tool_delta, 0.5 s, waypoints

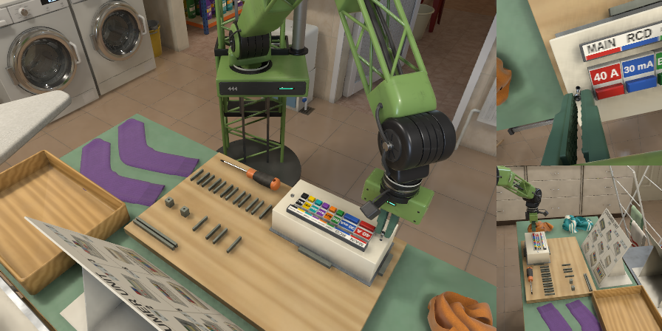R 262 610 476, 0 100 0, -79 0 62, 8. Base. Camera 720, -2 66 75, 100 3 0

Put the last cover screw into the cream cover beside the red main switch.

R499500505500501498493 B500500500
